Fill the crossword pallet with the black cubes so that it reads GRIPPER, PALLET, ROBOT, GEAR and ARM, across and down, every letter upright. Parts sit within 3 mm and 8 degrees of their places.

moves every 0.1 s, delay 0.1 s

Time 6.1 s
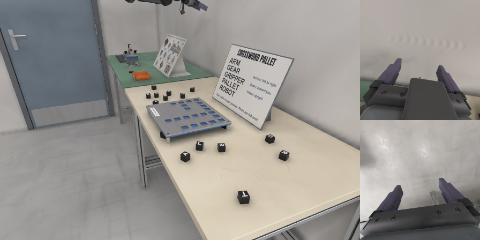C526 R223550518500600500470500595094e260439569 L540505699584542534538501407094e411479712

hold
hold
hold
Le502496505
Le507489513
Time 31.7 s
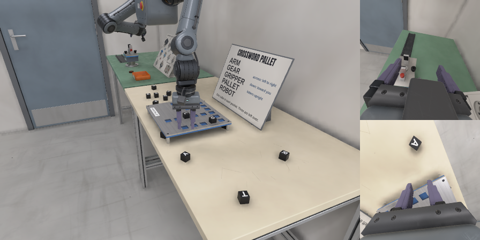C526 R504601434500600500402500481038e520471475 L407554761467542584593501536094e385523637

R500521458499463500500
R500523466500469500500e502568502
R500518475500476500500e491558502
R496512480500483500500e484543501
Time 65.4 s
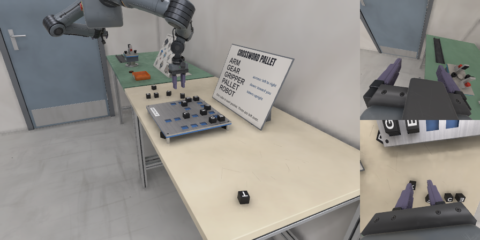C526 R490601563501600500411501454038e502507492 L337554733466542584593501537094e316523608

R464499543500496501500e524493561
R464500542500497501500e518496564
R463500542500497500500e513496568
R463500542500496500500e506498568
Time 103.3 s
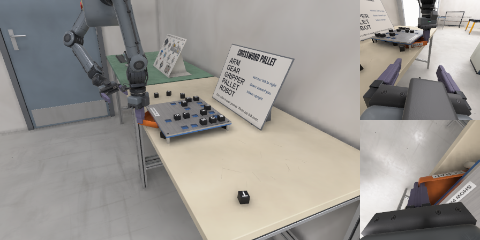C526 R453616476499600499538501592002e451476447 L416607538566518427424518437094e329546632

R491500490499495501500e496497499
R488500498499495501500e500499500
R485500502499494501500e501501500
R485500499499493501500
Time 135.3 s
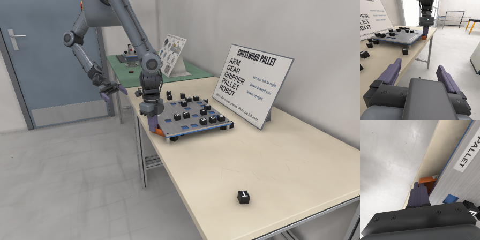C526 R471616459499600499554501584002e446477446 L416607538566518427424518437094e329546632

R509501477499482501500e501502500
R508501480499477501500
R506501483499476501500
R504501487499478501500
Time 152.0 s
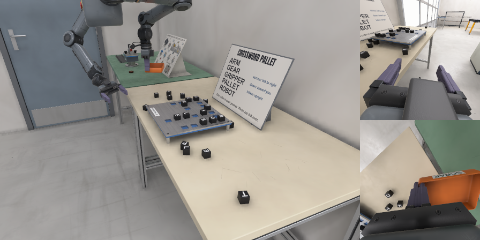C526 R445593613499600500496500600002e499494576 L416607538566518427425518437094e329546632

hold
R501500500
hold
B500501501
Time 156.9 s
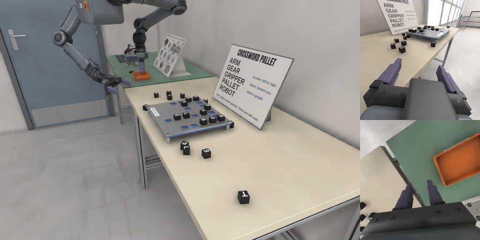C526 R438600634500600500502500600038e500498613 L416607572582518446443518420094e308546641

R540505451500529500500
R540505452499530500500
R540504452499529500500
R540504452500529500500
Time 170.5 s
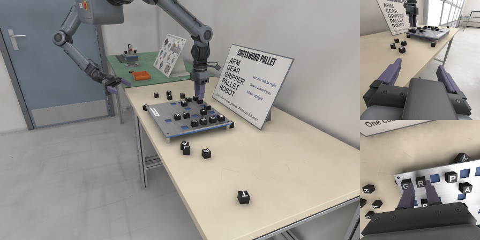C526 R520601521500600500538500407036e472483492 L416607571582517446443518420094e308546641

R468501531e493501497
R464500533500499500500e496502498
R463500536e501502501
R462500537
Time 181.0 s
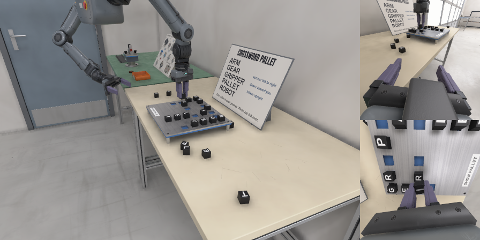C526 R507599513500600500414500449024e465473489 L416607572582518446443518420094e308546641

R550501492500511499500
R541508493499509499500
R529514494499507500500
R515515497
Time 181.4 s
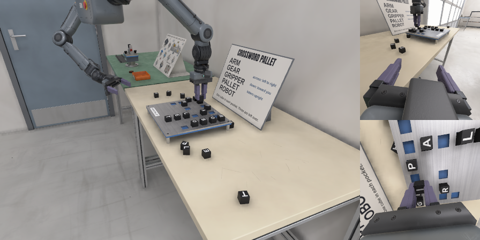C526 R526602509500600500408500462024e475480494 L416607572582518446443518420094e308546641

R504513499
R500508500
hold
hold
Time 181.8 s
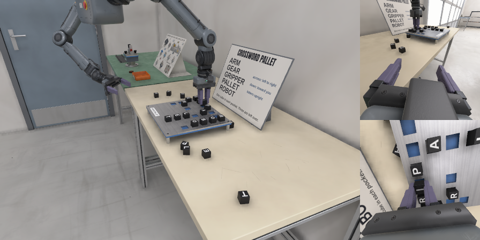C526 R527606509500600500407500462024e478481496 L416607572582518446443518420094e308546641

hold
R500502499
R500504499
R500506499
R500506499500501500515
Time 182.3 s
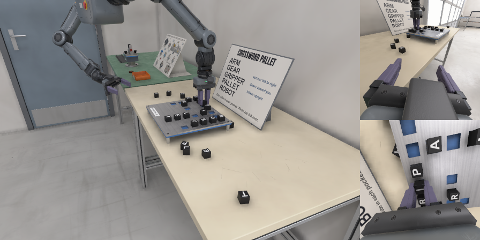C526 R527608509500600500407500462024e478482496 L416607572582518446443518420094e308546641

R500504500500501500507
hold
hold
hold
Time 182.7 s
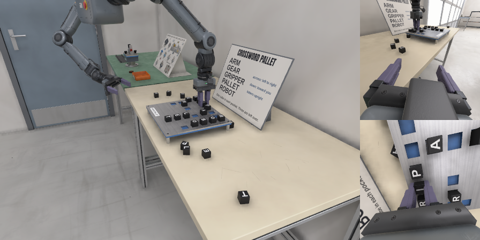C526 R527608509500600500407500463032e479482496 L416607572582518446443518420094e308546641

hold
hold
hold
R500486500
R499474502500500499513
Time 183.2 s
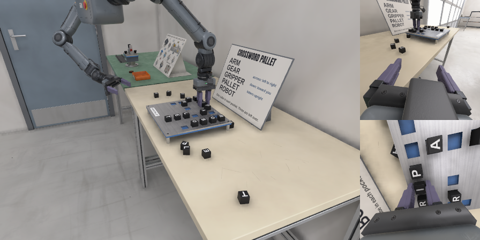C526 R527604509500600500407500463031e478481496 L416607572582518446443518420094e308546641

R496481509498500499500
R490494521495500499500
R485499535493500497500
R481500543491500496500
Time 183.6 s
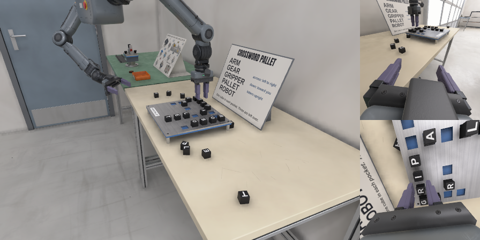C526 R522601520504600491407500463044e476479494 L416607572582518446443518420094e308546641

R479500545490500496500
R481501545490500496500
R484512537492500497500
R488523527494500498500
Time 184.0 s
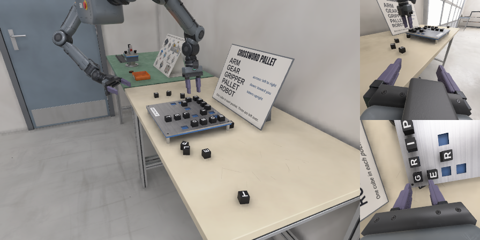C526 R515603537509597479407501463044e484486501 L416607572582518446443518420094e308546641

R493522513
R498515504499500500500
R500508499
hold
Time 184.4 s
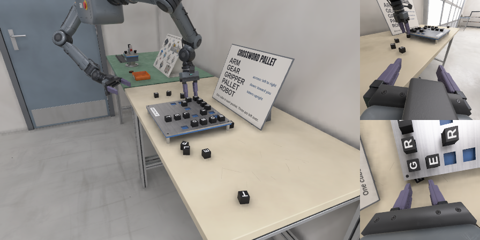C526 R513610540510597476407500463044e489491506 L416607572582518446443518420094e308546641

hold
hold
R501507498
R501515496
R501515497
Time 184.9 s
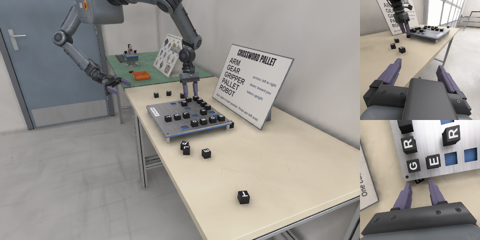C526 R513612540509597476407500463044e490493506 L416607572582518446443518420094e308546641

R501512498
R501508498
R501505499
hold
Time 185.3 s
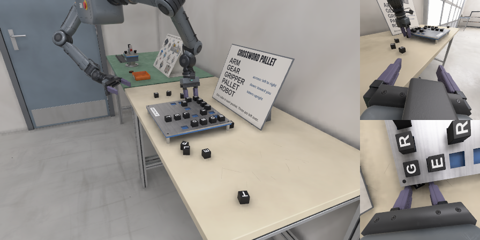C526 R514617539509597476407500463044e490494508 L416607572582518446443518420094e308546641

R500501499
R500500499500500500473
hold
hold
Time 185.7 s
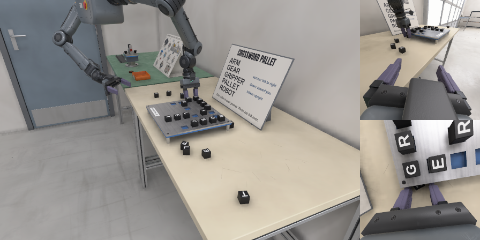C526 R514617538509597476407500463044e490494508 L416607572582518446443518420094e308546641

hold
hold
hold
R500500501
R498500503
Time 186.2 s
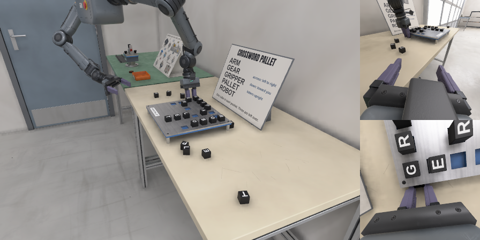C526 R514617538509597476407500463024e490495508 L416607572582518446443518420094e308546641

R497500506500500500504
R495500511
R493500514
R493500514
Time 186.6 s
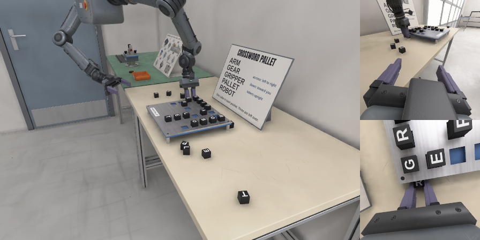C526 R512617542509597476407500463024e492496509 L416607572582518446443518420094e308546641

R495499512500499500514
R497499507
R499500502
hold
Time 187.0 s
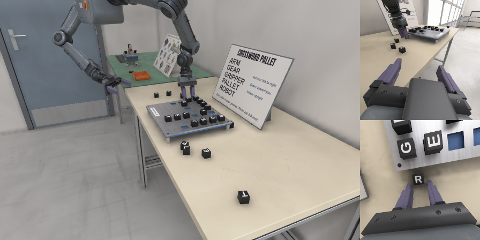C526 R510617546510597476407500462038e493497511 L416607572582518446443518420094e308546641

R500499499501501500500
R501493497507501503500
R502486494513500506500
R503485491515500506500
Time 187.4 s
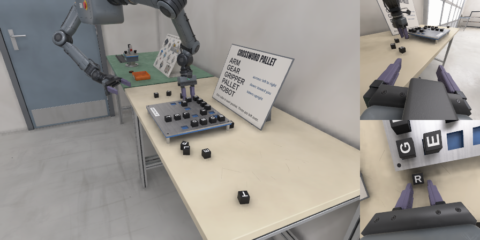C526 R510615546506598483407500463038e489492505 L416607572582518446443518420094e308546641

R503488493515500506500
R502493497509500504500
R501498499503500501500
R500500501
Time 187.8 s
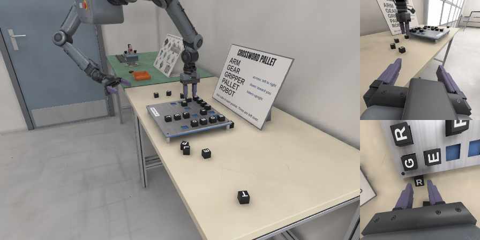C526 R511611543500600500407500463038e484486500 L416607572582517446443518420094e308546641

R500500500
R501500499
R502502496500502500500
R502505494500503500500
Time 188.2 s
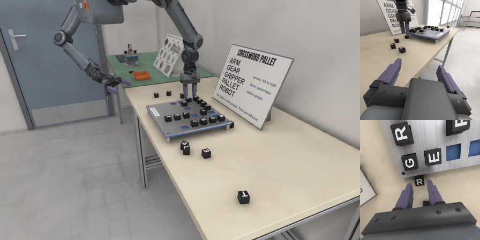C526 R511611543500600500407500463038e484486500 L416607572582518446443518420094e308546641

R501509496500502500500
R500512498
R500512500
R500510500500500500477
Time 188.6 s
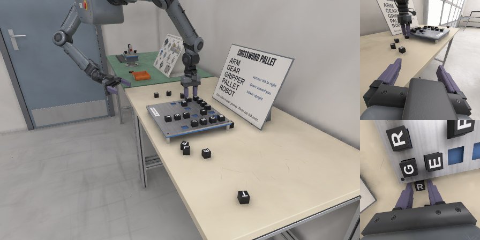C526 R512615541500600500406500466038e485489502 L416607572582518446443518420094e308546641

hold
R500501500
hold
hold
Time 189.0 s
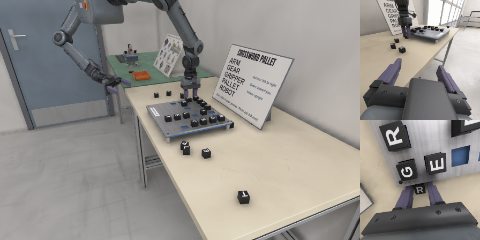C526 R512617541500600500406500466031e486489502 L416607572582518446443518420094e308546641

hold
R499498500500499500500
R496486496500491500500
R492472490500482500500
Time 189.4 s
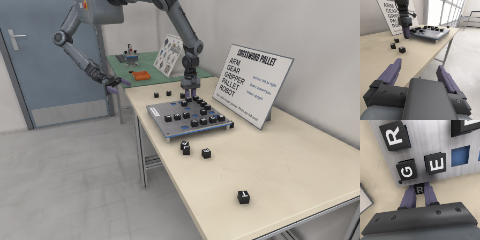C526 R511616541500600500407500463024e484487501 L416607572582518446443518420094e308546641

R487463483500472500500e472475478 Le500501500
R482461480500464500500
R480474479500460500500
R479488477500457501500
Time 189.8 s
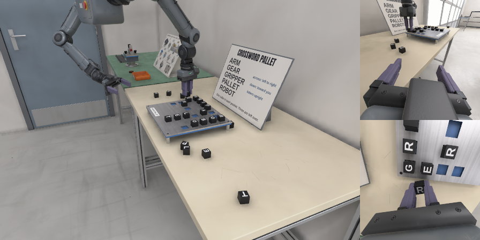C526 R504600532500600500440500420024e471476492 L416607572582517446443518420094e308546641

R479496478500456501500
R479500477500457500500
R480508478501459500500e489490496
R482514480501461500500
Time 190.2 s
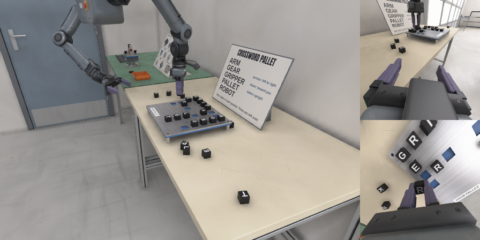C526 R496599523500600500494500400024e465470490 L416607572582518446443518420094e308546641

R486515484500468500500
R489513487500477500500
R494507493500488500500
hold
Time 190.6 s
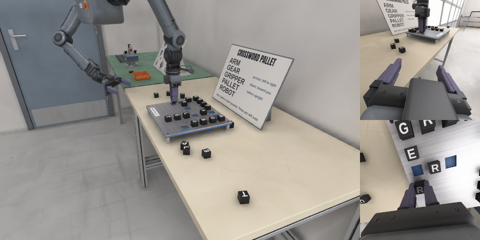C526 R490605517499600500536500407024e466469490 L416607572582518446443518420094e308546641

hold
hold
R501502501
R501504501
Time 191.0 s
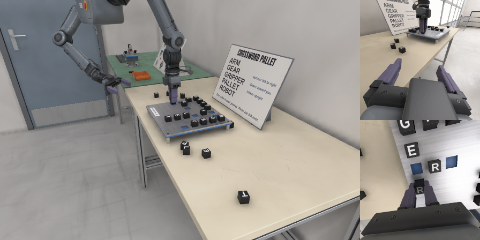C526 R490606517499600500537500407024e467470490 L416607572582518446443518420094e308546641

R501506501
R500507500500499500515
R500505500500499499507
hold
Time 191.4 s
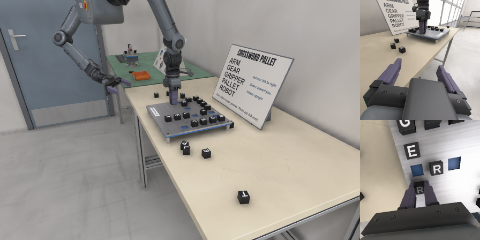C526 R490608517500600500538500407024e468471491 L416607572582518446443518420094e308546641

hold
hold
hold
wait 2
R500486500 L488502498503502498500
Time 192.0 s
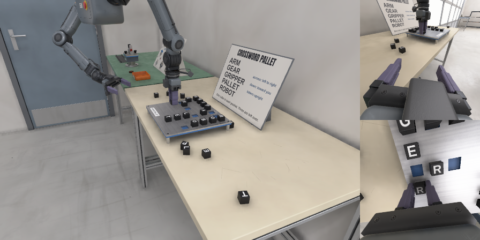C526 R490608517500600500538500407031e468471491 L416607572582518446443518420094e308546641

R501474499500502500515 L474504495506505496500
R505481497500510500500 L459506494508507494500
R512494496501519499500e493500497 L449507495510509493500
R520500494501530497500e497506498 L444508498511510492500
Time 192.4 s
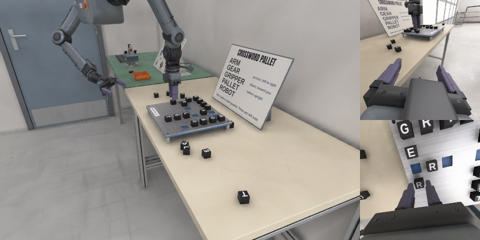C526 R492601516501600500527500404036e463467489 L402609570579518441438530427094e302544649

R525500491500539496500e500507499 L441507500510510492500
R529499489499543496500e501508499 L440506503509509492500
R530500488499545495500 L441505507509509492500
R530500488498546495500 L444504509509509493500
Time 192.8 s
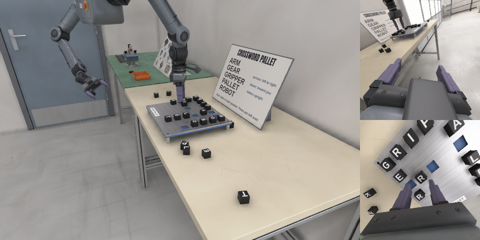C526 R503601512506600498468500405046e463470489 L376612571571518432433548443094e295539661

R529499488497546496500 L448503511508508494500
R530499488496546497500 L459502510505506495500
R530499487496546498500 L470501508504505497500
R530499488496546498500 L485500504502503498500
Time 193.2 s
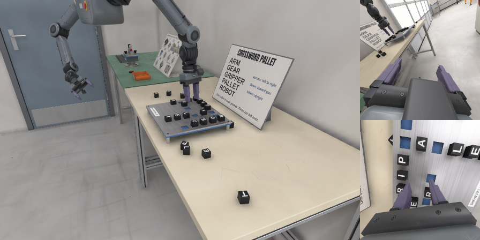C526 R516601506507599488414500450046e470476491 L355613576565520427432559456094e291535670

R529500488495546499500
R530499487494546500500
R530499488495546500500
R528500488495546501500
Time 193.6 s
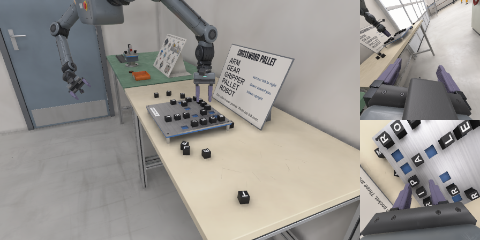C526 R531600500494598479404500527046e482484499 L352613576564520426433561458094e291535671

R527500489495545502500
R525500491496540503500e532521536
R521500491497535503500e534518541
R519502492498529502500e528519543
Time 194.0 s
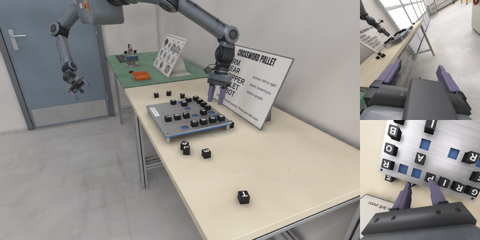C526 R542600496477596483439499579046e496494514 L352613576564520426432560458094e291535671

R513510494498520501500e522525541
R508517494498514501500e516533543
R506518495499512501500e509543545
R507514499499507500500
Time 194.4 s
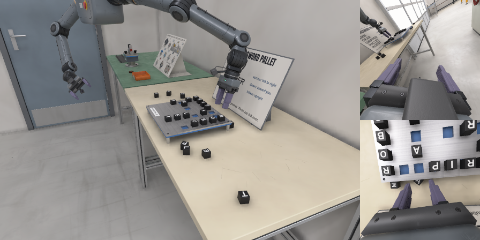C526 R546607493471595488461500592046e504509534 L352613576564520426433560458094e291535671

R505512501
R501507498
R500503498
hold
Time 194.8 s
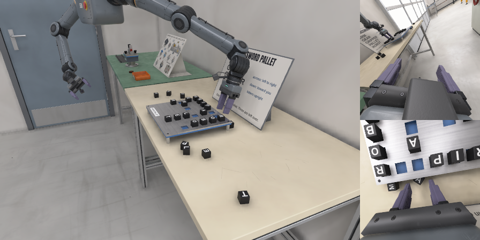C526 R547610493471595488463500593046e504514537 L352613576564520426432560458094e291535671

hold
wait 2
L500500499
L499500499
L499500499
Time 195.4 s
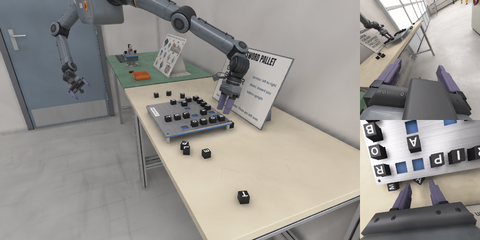C526 R547610493471595488463500593046e504514537 L352613576564520426432560458094e291535671

hold
hold
R497507499
R495515498501500500500
R495516498
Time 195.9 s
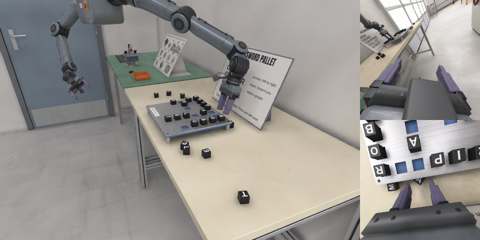C526 R546613493471595489463500593046e503515537 L352613576564520426432560458094e291535671

R496512498
R498508499
R499505499500500500471
hold
